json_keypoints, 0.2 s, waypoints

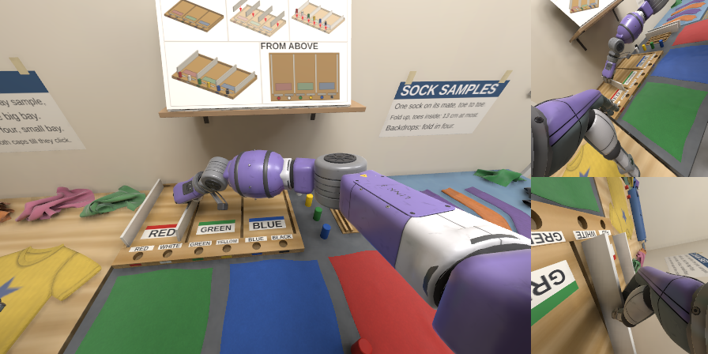R 691 -29 66, 60 -14 -79, 21 98 -1, 1, tips 15 38 124, 16 56 125, 4 53 125, -12 46 118. L 400 300 203, 0 0 -100, -64 77 0, 96, tips 15 12 123, 21 -106 124, 4 -106 125, -13 -107 122. Base. Head -28 36. Camera 174 -41 494, 71 -38 -59, -47 -88 0
{"right": {"points": [618.5, -13.1, 160.5, 688.4, -39.7, 66.0, 692.9, -18.9, 65.8], "thumb": [15.2, 38.3, 123.7], "index": [16.2, 56.1, 125.0], "middle": [4.4, 52.8, 124.9], "ring": [-11.7, 45.6, 118.4]}, "left": {"points": [399.4, 300.5, 322.5, 362.5, 344.8, 202.4, 436.8, 255.8, 202.7], "thumb": [15.0, 12.0, 123.1], "index": [21.1, -105.7, 124.2], "middle": [4.0, -106.2, 125.3], "ring": [-12.5, -106.9, 121.5]}, "base": [0.0, 0.0, 0.000], "head": [-0.487, 0.630]}

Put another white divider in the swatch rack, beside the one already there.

{"right": {"points": [619.2, -13.3, 156.1, 689.3, -39.5, 61.7, 693.5, -20.0, 61.6], "thumb": [9.6, 67.0, 109.7], "index": [19.2, 37.1, 116.0], "middle": [4.9, 44.1, 120.1], "ring": [-10.6, 41.6, 115.4]}, "left": {"points": [399.5, 300.2, 322.3, 362.6, 344.6, 202.1, 436.9, 255.5, 202.4]}, "base": [0.1, 0.0, 0.000]}
